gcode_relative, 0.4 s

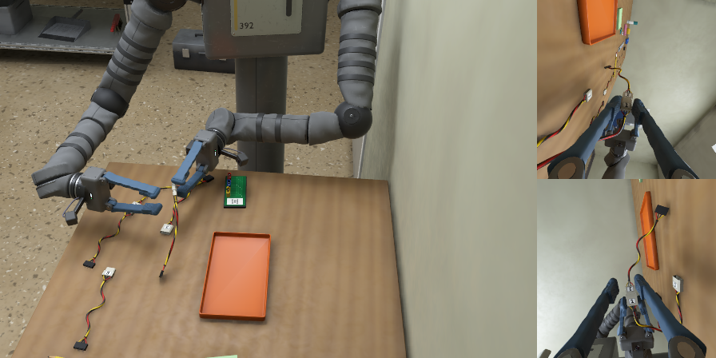R 472 -300 105, 38 93 -1, 1 -1 -100, 31. L 421 -239 100, 88 -47 -5, 4 -2 100, 23. Camera 1490 -184 971, -77 11 -63, 13 99 1

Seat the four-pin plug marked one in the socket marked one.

T1 G91 G1 X8.2 Y14.5 Z3.4 A-24.9 B3.4 C-7.0 S31.5
T2 G91 G1 X7.9 Y10.5 Z-20.2 A24.9 B-3.4 C-1.5 S12.1
